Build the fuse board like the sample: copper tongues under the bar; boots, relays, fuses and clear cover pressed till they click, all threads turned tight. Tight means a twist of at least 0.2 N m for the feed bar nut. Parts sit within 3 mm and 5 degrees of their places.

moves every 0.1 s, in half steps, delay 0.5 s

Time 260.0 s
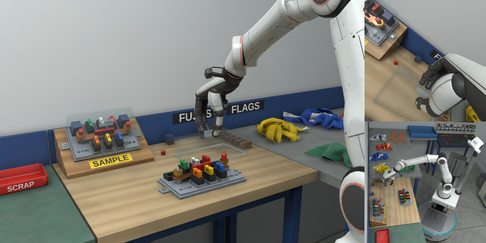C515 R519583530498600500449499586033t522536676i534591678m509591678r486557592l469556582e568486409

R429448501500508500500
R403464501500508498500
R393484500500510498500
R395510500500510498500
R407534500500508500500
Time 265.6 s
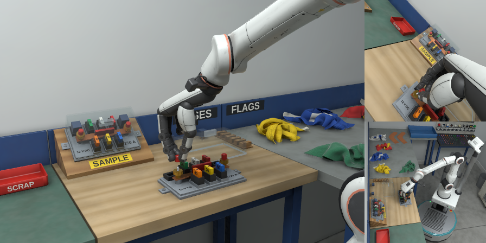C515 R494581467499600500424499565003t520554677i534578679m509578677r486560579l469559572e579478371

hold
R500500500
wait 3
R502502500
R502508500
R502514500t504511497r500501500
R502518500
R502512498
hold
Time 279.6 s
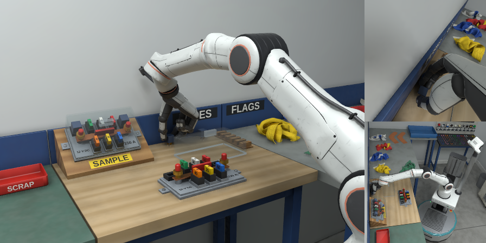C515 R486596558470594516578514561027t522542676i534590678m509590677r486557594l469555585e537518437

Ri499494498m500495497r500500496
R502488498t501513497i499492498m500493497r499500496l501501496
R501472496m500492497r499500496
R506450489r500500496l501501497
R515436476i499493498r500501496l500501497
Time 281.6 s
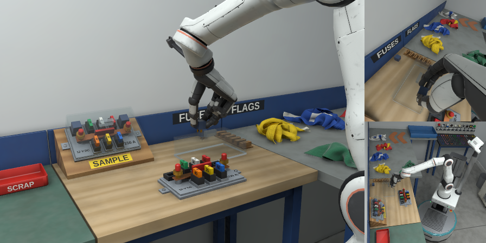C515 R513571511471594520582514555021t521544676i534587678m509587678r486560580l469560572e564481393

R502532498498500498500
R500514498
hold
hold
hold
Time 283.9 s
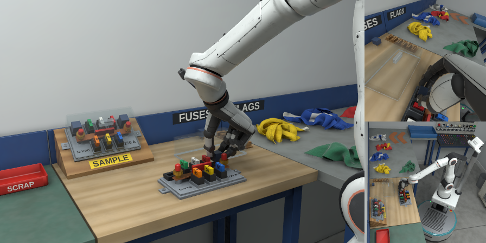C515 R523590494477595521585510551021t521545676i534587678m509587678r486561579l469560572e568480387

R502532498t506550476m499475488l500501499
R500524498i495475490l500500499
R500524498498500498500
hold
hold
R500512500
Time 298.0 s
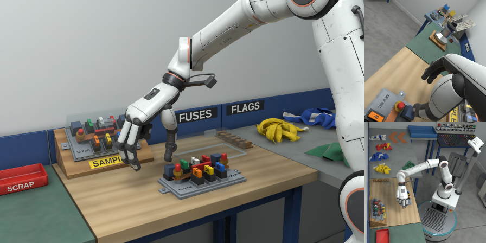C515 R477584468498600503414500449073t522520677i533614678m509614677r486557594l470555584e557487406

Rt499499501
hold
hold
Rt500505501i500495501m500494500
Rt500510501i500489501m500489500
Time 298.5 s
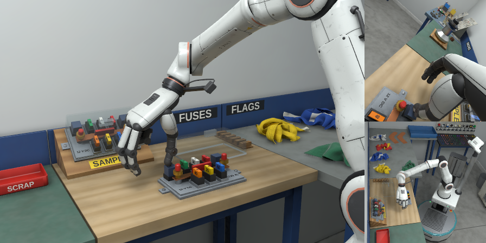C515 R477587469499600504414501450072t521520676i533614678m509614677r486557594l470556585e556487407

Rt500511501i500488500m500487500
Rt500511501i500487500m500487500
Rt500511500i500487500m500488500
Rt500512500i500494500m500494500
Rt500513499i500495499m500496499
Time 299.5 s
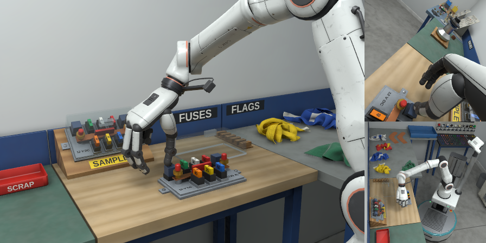C515 R478587469501600505414504450047t522524677i533593678m508592678r486557594l470556585e556487406

Rt503548486i498481494m499481492r500500496l501500496
Rt505561477i497476491m499478489r500500496
Rt506556478m499485492r500500496l501501496
Rt498480508i502516505m501518508r500500503l500500503
Rt498477509i502516505r500500503l500500503
Rr499501504
Rr500500502l500500502
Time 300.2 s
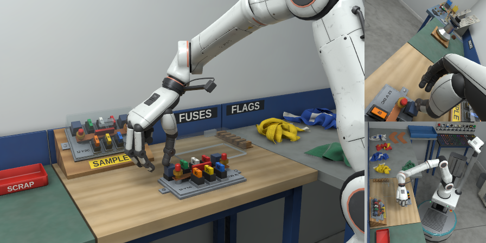C515 R477590469501600504414502449000t523562668i532575673m508573670r486557590l470556581e556488407

Ri500501500r500500502
Ri500499500
hold
hold
hold
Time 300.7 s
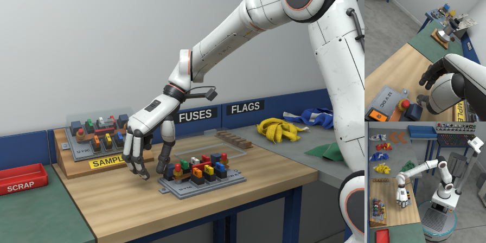C515 R477591469498600502414499449027t521543676i534591678m509591678r486557592l470556583e556488408

Rt500501500
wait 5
R502492498
R502476498
R502468500
R502470500
R503466504500502500500
R507450509500508500500
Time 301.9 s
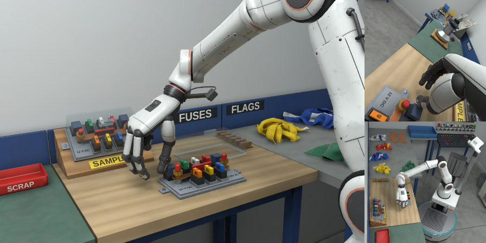C515 R477591468497600502414499449027t521542676i534591678m509591678r486557594l470556585e556488408

R520442525500520500500
R536448549498538500500
R549460571498552500500
R559474582498560500500
R562486588498564500500
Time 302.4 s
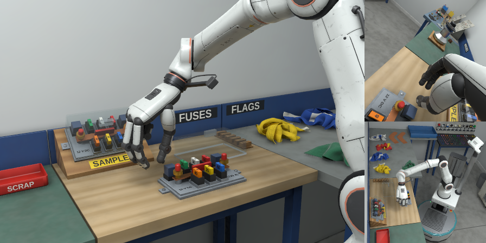C515 R478580470497600502413499452027t521542676i534591678m509591678r486557594l470556585e558486405

R560492588500566500500
R562494590500568500500
R562494588500566500500
R562492590502566498500
R560492586502564498500
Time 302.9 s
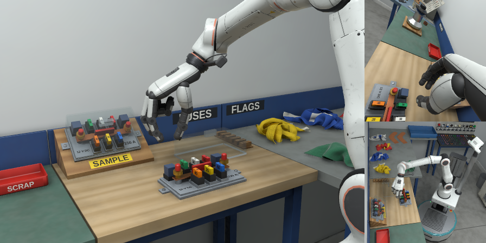C515 R491571488498600500400498497027t521542676i534591678m509591678r486557594l470556585e565484402

R560496586502564498500
R557504582504562497500
R545516568504550497500
R532530548504536497500
R518536528504522497500
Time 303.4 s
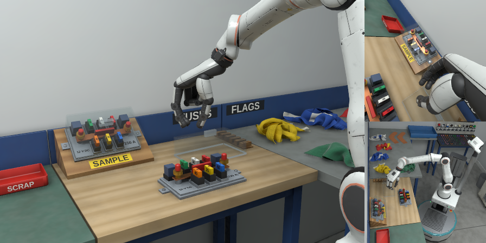C515 R506570510498600498414499552027t521542676i534591678m509591678r486557594l470556585e569483402

R507532509
R502520500
R499508496
hold
hold
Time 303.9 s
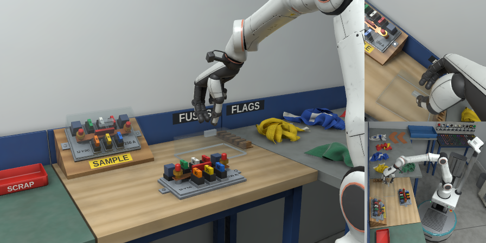C515 R519574529498600498447500585027t521542676i534591678m509591678r486557594l470556585e569485407

hold
R500512498500500498500t500504500i500495500m500495500
R498526498
R498528498t500504500i500494500m500495500
R500518498t500504500i500494500m500495500
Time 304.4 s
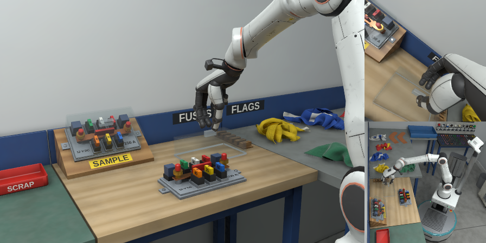C515 R519578529499600500448500586027t521542676i534591678m509591678r486557594l470556585e568485408

R500508498t500504500i500494500m500495500
Rt500504500i499494500m500495500
Rt500499500i499493500m500495500
Ri499493500m500495500
Ri500493499m500495500
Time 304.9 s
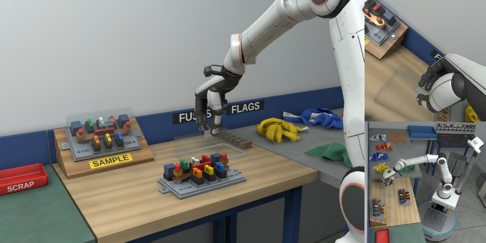C515 R519583530500600499448501586018t521546676i534585678m509586678r486557594l470556585e568486409

R501504496m500495500
Rt501511497i499493497m500497497r500500498l501500499
Rt502521494i497490496m500494496r500500496l501500496
Rt502529491i497488495m499491494r500500496
Rt503527491r500500496l501501496
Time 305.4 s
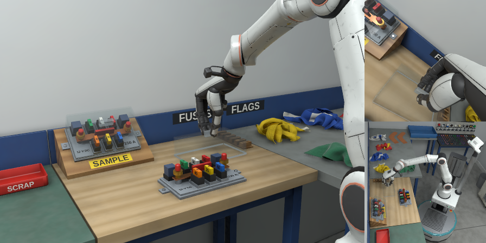C515 R519583530500600500448500586011t521546677i534578680m509578678r486557594l470556585e568486410

Ri497487495m499490495r500500496l501501496
R500500498r500500496
R500490498r500501496l500501497
R499476494r500501496l500501497
R497452482
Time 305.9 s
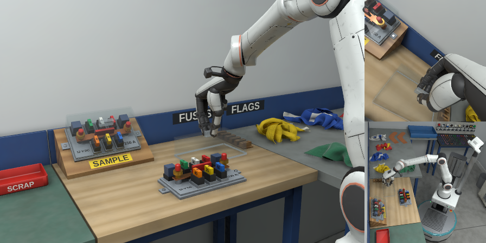C515 R519583529500600500448500586006t521548677i534575678m509576677r486557590l470556581e568486409

R495434466r499501496l500501497
R491424441
R487430417500502500500
R485438401r500502498l500501499
R482448394
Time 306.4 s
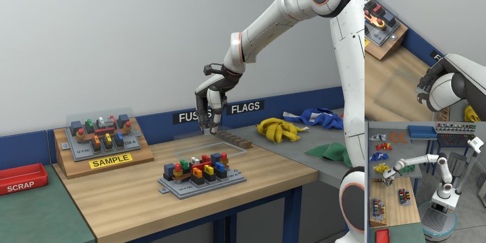C515 R519580529500600499448500586006t521548676i534575679m509576677r487558584l470558576e568486409

R482456394498502498500
R484460393r499502499
R484476393
R483498401496500501500
R487532425
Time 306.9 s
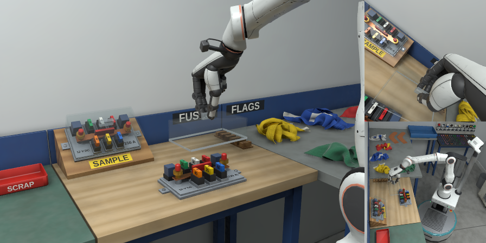C515 R516562509499600501449499586006t521548676i534575679m509576677r486559580l469559573e572480390

R493562455
R497574480
R497568494498500500500
R500548500
R500530498
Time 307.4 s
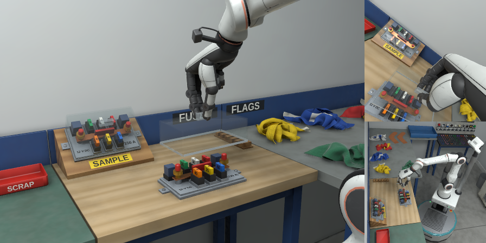C515 R511557481499600501451499587006t521548676i535575679m509576677r485561579l469560573e581479367

R500512498
hold
hold
hold
hold
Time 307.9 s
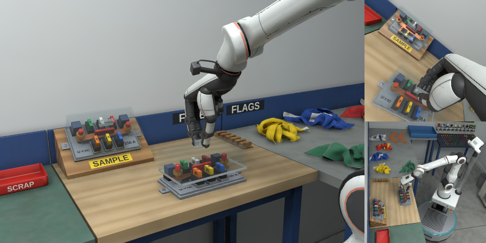C515 R510574477500600499451500587006t521548676i535575679m509576677r485561579l469560573e582479367

R502498502
R500498502
hold
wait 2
R500502500502504500500
R498508502
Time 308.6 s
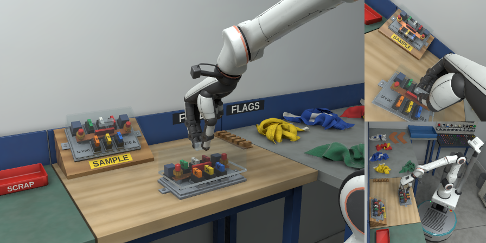C515 R510576478499600500451500587006t521548676i535575679m509576677r485561579l469560573e581479367

R498512500502502502500
R500516500
R502516498
R502514500
R500508500
hold
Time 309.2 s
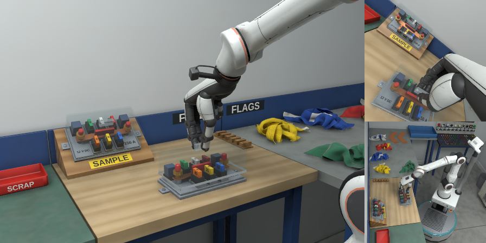C515 R510577478500600500452500588006t521548676i535575679m509576677r485561579l469560573e581479368

hold
R502506500t506539483i494480491m499484491r500500501
R502512500t508552474i492473487m498478487
R500520498i493472487m498477487
R500528498t508553473m497476487r500500499
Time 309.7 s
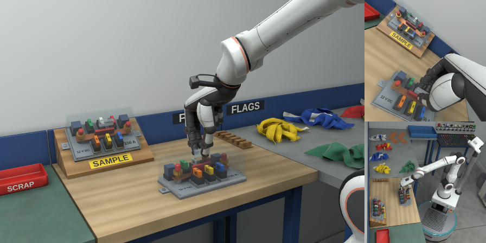C515 R510581478499600501452499588006t521548676i535575679m509576677r485561579l469560573e581479369

Rt507553473m498476486
R502528500i494472486m499476486r500501499
hold
hold
R502512500
R502498500
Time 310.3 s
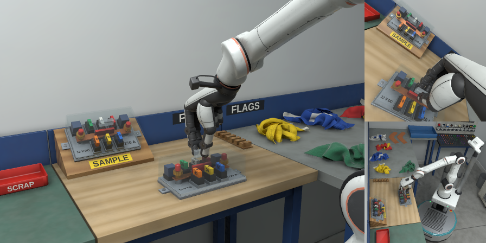C515 R509581478498600501452498588005t521549676i533575678m508576677r486561580l469560573e581478369

R502492500
R502490500
hold
hold
R502494502t503528490i497485494m499487494
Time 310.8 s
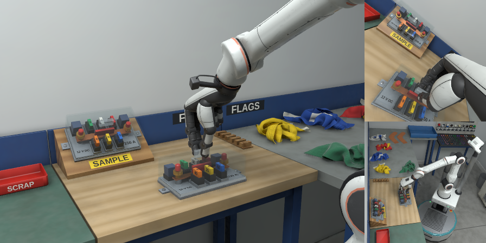C515 R509581478498600501453498588005t521549676i533575679m508576677r486561579l469560572e581479369

R502496502t500501500i500499500m500499500
R502498500t500499500i500501500m500501500
R502498500t500499500i500502500m500502500
R502490500t500499499i499502499m500502499
R500478500t500498499i499502499m500502499
R500456500t500494500i500513500m500509500r500497504l501497503
R500438500t500490501i501516500m500514501r500496505l500498504
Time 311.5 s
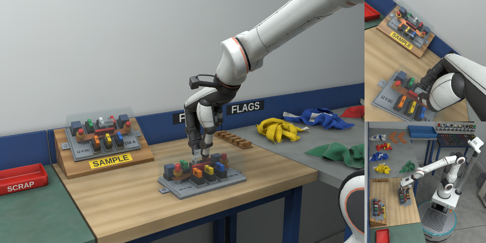C515 R509581478499600501452498588008t521547677i533576679m509577678r486561579l469560572e581479369

R500422500t500486501i501518500m500518501r500497510l501497508
R500414500t501485500i501516499m500518500
R500416498t501487500i501513500m500514500r500499505l501499503
R500430500t500494500r500500503l500500502
R500452500r500500503l500500503
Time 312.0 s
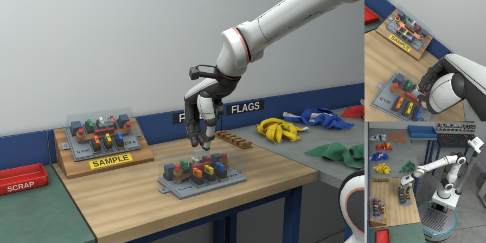C515 R510574478499600501452498588020t521543676i532585678m509584678r486559582l469558574e582479367

R500472500r500500503
R500488500l501500502
Rr500500501l501500501
hold
hold
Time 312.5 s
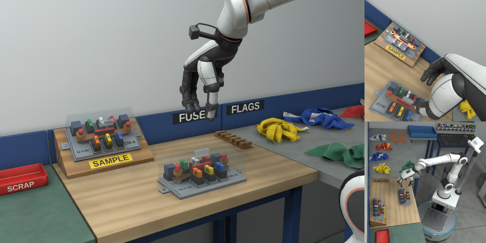C515 R510553478499600501452498588060t521525677i534606678m509606678r486557591l469556581e584479363

R500510500t500504500i500496500m500497500
R500522498t500509500i500491500m500491500
R500538498t500513500i500487500m500488500
R502550498498500498500t500512500i500489500m500488500
R502560498t500504500m500494500
R500562500500498500500t500504500m500496500
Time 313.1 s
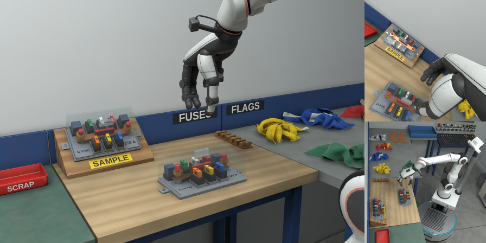C515 R510551478499600501452499588060t521525677i534607678m509607678r486557594l470556584e584479363

R500562498t500504499i499497499m500497499
R502556498500498500500t501513496i499493498m500493497r500501497l500500498
R502542498t500501500i500499500m501500500r500500501l500500501
R500524500i500502501m500502501r500500501l500500501
R500512498
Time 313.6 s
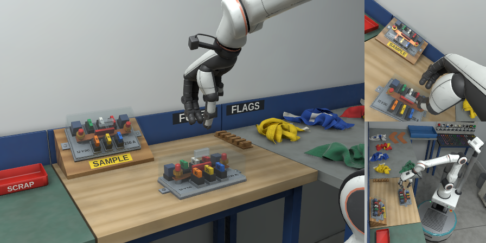C515 R510562478500600500452500588032t521539677i534592678m509592678r486557594l470556584e583479364

Ri500502500
hold
R500500500
R500502500t500503500i500497500m500497500
R500512500t500506500i500496500m500495500
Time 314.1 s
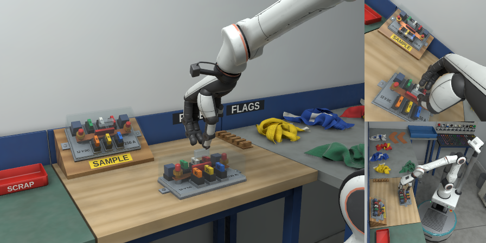C515 R510575477500600500451500587024t521544676i533589678m509590678r486557594l470556584e582479367

R500524500498500502500i500495500m500495500
R500526500t500505500i500495500m500495500
R502520500500500500500t500505500i500495500m500495500
R500508500t500505500i500495500m500495500
Rt500499500i500495500m500495500
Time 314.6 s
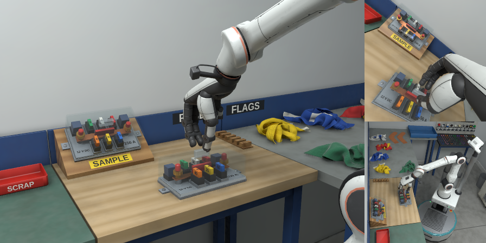C515 R510577477500600500451500587022t521545677i533589678m509588678r486557594l470556585e581479368

Ri500495500m500495500
Ri500495500m500498500
Ri500495500m500500499
Rt501512496i499496498m500495497r500500499l501500499
Rt503532488i497487494m499485493r500500496l501500497
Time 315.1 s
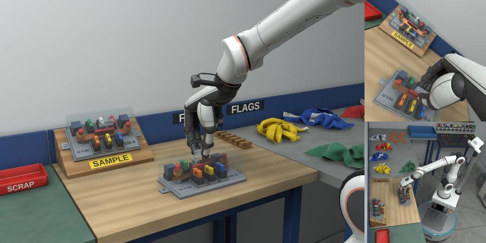C515 R510581477499600499451500587011t521549677i534582678m509581678r486557594l470556585e580479369

Rt506549477i495478489m498477488l501500496
Rt507552473i494475488m498475486r500500496
Rr500500496l501501496
R498496498r500500496
R502490500t508551474i503474488r500501496l501501497
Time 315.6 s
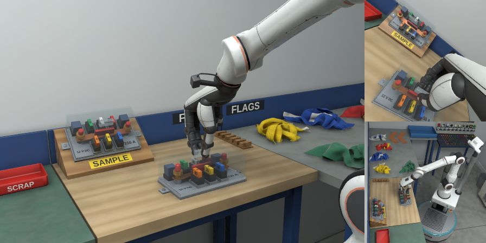C515 R510581478499600499451500587008t521549676i534578678m509578677r486557594l470556584e580479369

R502486502r500501496l500501497
R502482502
R502478500t507551474r499501496l500501497
R500472500
R500470500t508551473i502474488r499501497l500501497
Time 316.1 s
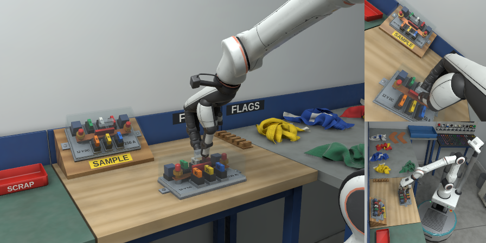C515 R510581477499600499451500587005t520551676i524577677m508578677r486557587l470557578e580479369

R502484500
R500490500r500502498l500501499
R500490500
hold
hold
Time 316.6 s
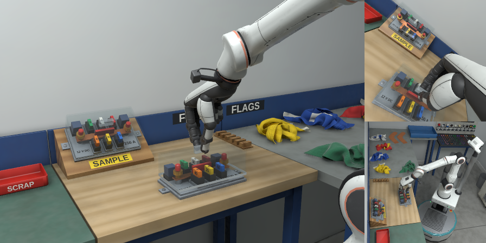C515 R510577478499600500451500587005t521552676i526578677m509578677r486558582l470558574e581479368

hold
R500494500500492500500t506546478i504477490m499479489r499502499
R500490500500484500500t504539483i505480492m499483491l500500499
R502482498500488500500t503535486i504482493m499485492
R502474498t501532487i501484493m499486492
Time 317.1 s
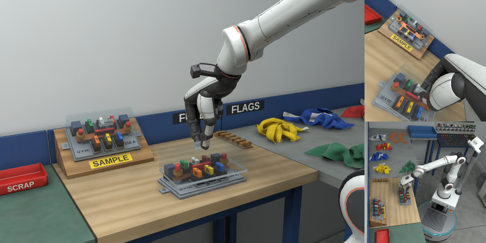C515 R510575478499600499451500587004t521551676i524578677m508577677r486560580l469559572e581479368

R502454500t501530488i499485494m500486493
R500440502t500529489i498486494m499487493
R500426512t500528490i498487495m498487494
R500430528t500527490m498487494
R501458562498500500500m499488494
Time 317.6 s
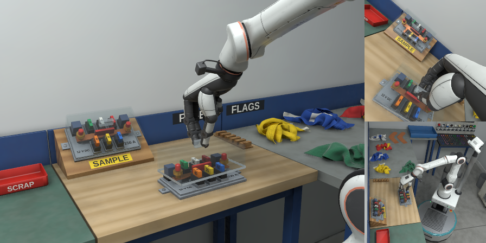C515 R510573478499600499444500583005t523551676i532578678m508577678r485562579l468559572e581479367

R502490593t501526490
R504518607498498502500t501526491
R504530605
R503538603
R503540601502500502500t502526491
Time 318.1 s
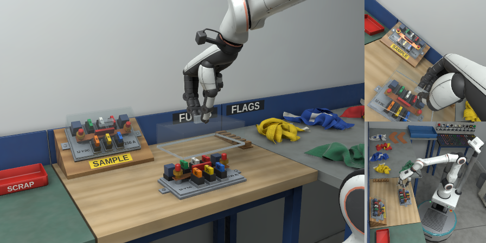C515 R510557482499600499444500583006t522550676i533577678m509578678r485562579l468559572e582479366

R504542592
R503548585
R502552564
R502552542502500502500t502526491i497487495m498489495
R501540520
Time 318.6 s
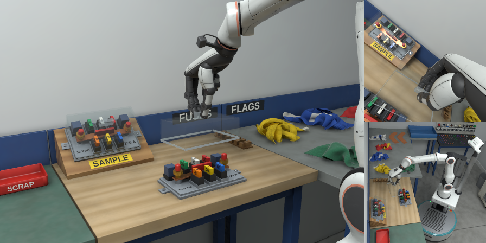C515 R511563511498600497443502582006t522550677i534577678m510578678r485562579l468559572e571480390

R501524504
hold
R500500498
R500496498t503526490i497486494
hold
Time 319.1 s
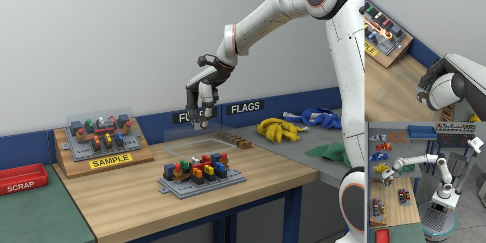C515 R512577529498600496442502582006t522550677i533577678m509578678r485562579l468559572e566487410

hold
hold
hold
R499498496
Rt504526491
hold
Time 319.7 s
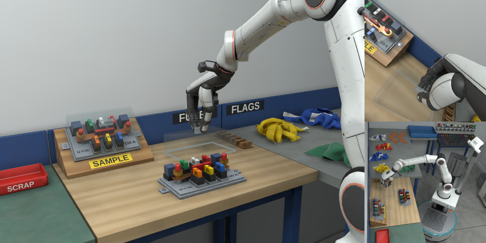C515 R512580529497600498443500582006t522550677i533577678m509578678r485562579l468559572e566487411

R502496498
hold
R499498496502502500500
R497502492506506497500
R495506493507508495500
R495510495506506497500
R499508496
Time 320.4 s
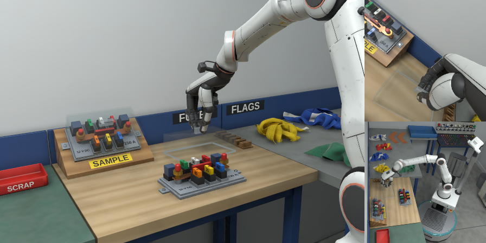C515 R512580529497600498443500582006t523550677i533578678m509578678r485562579l468559572e566487411

hold
hold
Rt505526491
hold
R500498498t502513496i499493498m500495498
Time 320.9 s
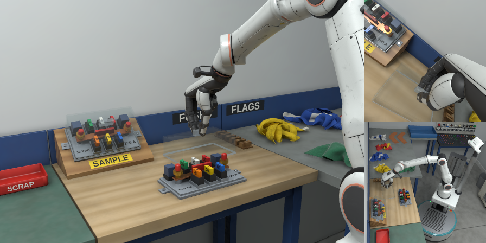C515 R511582528500600502447498585006t523550677i533578678m509578678r485562579l468559572e565486409

Rt499500500i500499500m500501500
Rt499499500i500501500
Rt500499500i500501500m500502500
Rt500499500i500502500m500502500
Rt500498500i500503500m500503500
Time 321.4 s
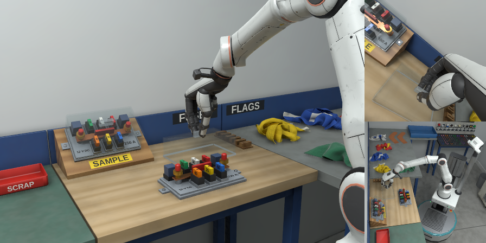C515 R511583528500600502447498585006t523550677i533578678m509578678r485562579l468559572e566486409

Rt499492499i500510499m500510499r500498505l501498505
Rt499488500i500514500m500514500l501498504
Rt499485500i500518500m500517500r500497509l501497508
Rt499484500i500518500m500517500r500500506l501499504
Rt500483500i500518500m500517500r500501505
Ri500513500m500514500r500500503l501500502
